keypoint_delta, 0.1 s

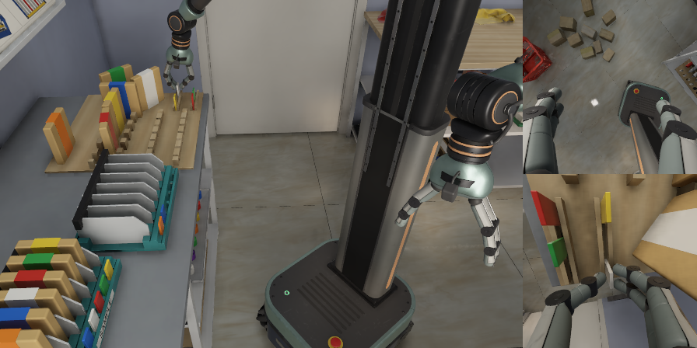R -297 683 1300, -20 98 6, -98 -19 -5, 9, tips 0 -14 145, 12 12 147, -12 12 147. L 307 519 452, -3 97 -22, -77 12 63, 126, tips 0 75 145, 12 -74 147, -12 -74 147. Base. Camera 741, 0 65 76, 100 0 0

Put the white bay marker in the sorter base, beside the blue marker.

R500500500491498500507501500t500504501i500494500m500495500 L500500500499500500499500500 B500500500
